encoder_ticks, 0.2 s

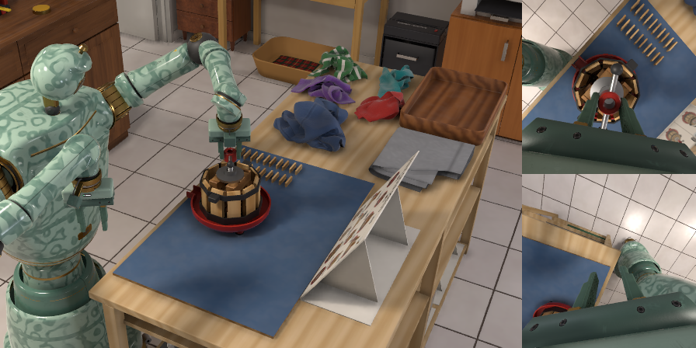R joints 121 48 -76 128 -111 130 94, 372 -181 242, 0 0 -100, -83 -56 0, 40. L joints 141 40 -117 99 -109 124 128, 491 265 224, -13 23 -97, 86 50 1, 36. Torso joints 219. Base. Camera 1311 -1154 1297, -37 73 -57, 89 46 1
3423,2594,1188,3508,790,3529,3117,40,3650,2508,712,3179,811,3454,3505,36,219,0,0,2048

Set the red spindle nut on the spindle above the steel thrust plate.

3423,2594,1189,3509,790,3529,3117,40,3639,2513,713,3187,807,3446,3517,25,219,0,0,2048
